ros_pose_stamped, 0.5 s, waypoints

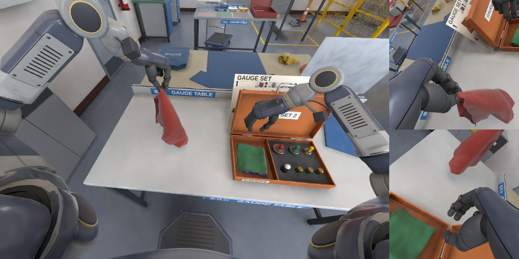R 459 -207 188, 0 0 -100, 4 100 0, 26, tips 15 26 124, 24 67 125, 6 67 125, -10 40 66, -21 39 60. L 475 144 338, 0 1 -100, -73 69 0, 0, tips 12 -42 124, 20 -52 126, 6 -47 124, -10 -43 56, -22 -42 51. Base. Head 5 52. Camera 109 6 606, 61 5 -79, 9 -100 0
right_pose: {position: {x: 0.4593, y: -0.2065, z: 0.1882}, orientation: {x: 0.020, y: 1.000, z: 0.001, w: 0.002}}
right_gripper: {position: 0.0261}
right_thumb: {thumb_x: 0.0152, thumb_y: 0.0262, thumb_z: 0.1242}
right_index: {index_x: 0.0238, index_y: 0.0672, index_z: 0.1253}
right_middle: {middle_x: 0.0064, middle_y: 0.0674, middle_z: 0.1253}
right_ring: {ring_x: -0.0100, ring_y: 0.0403, ring_z: 0.0659}
right_little: {little_x: -0.0211, little_y: 0.0395, little_z: 0.0596}
left_pose: {position: {x: 0.4748, y: 0.1440, z: 0.3378}, orientation: {x: -0.397, y: 0.918, z: 0.002, w: 0.003}}
left_gripper: {position: 0.0000}
left_thumb: {thumb_x: 0.0124, thumb_y: -0.0419, thumb_z: 0.1239}
left_index: {index_x: 0.0199, index_y: -0.0520, index_z: 0.1260}
left_middle: {middle_x: 0.0059, middle_y: -0.0470, middle_z: 0.1239}
left_ring: {ring_x: -0.0104, ring_y: -0.0427, ring_z: 0.0559}
left_little: {little_x: -0.0218, little_y: -0.0417, little_z: 0.0506}
base: {forward: 0.0000, left: 0.0000, turn_left: 0.000}
head: {pan: 0.088, tilt: 0.908}

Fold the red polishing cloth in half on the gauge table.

right_gripper: {position: 0.0262}
right_thumb: {thumb_x: 0.0153, thumb_y: 0.0260, thumb_z: 0.1242}
right_index: {index_x: 0.0234, index_y: 0.0677, index_z: 0.1253}
right_middle: {middle_x: 0.0064, middle_y: 0.0673, middle_z: 0.1254}
right_ring: {ring_x: -0.0100, ring_y: 0.0405, ring_z: 0.0657}
right_little: {little_x: -0.0215, little_y: 0.0395, little_z: 0.0590}
left_pose: {position: {x: 0.4748, y: 0.1440, z: 0.3378}, orientation: {x: -0.396, y: 0.918, z: 0.002, w: 0.003}}
left_thumb: {thumb_x: 0.0178, thumb_y: -0.0672, thumb_z: 0.1123}
left_index: {index_x: 0.0195, index_y: -0.0358, index_z: 0.1193}
left_middle: {middle_x: 0.0048, middle_y: -0.0371, middle_z: 0.1183}
left_ring: {ring_x: -0.0106, ring_y: -0.0430, ring_z: 0.0557}
left_little: {little_x: -0.0214, little_y: -0.0416, little_z: 0.0505}
base: {forward: -0.0001, left: 0.0001, turn_left: 0.000}
